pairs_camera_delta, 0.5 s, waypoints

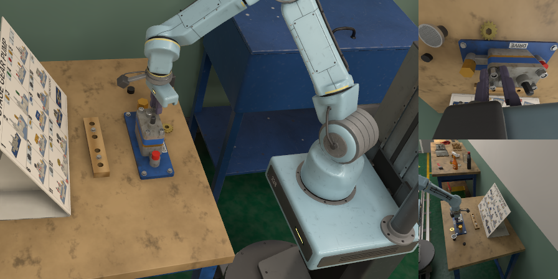R -146 -95 1459, -17 70 69, 51 66 -55, 19. Camera 1071, 17 -70 -69

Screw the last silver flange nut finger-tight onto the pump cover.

position x=-8 y=+2 z=-4 rotation rx=+10.6 ry=-42.3 rz=-42.2
